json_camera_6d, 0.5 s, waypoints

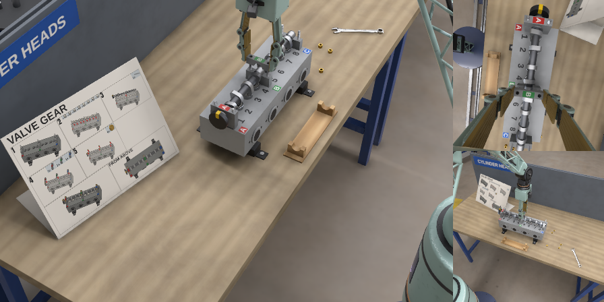R 93 -262 1893, 0 67 74, -86 -38 35, 73. Camera 1438, 0 -67 -74
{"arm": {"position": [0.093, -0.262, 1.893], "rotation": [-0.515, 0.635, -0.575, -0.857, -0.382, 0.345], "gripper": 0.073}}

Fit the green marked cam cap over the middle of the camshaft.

{"arm": {"position": [0.093, -0.246, 1.912], "rotation": [-0.515, 0.637, -0.574, -0.857, -0.383, 0.344], "gripper": 0.064}}
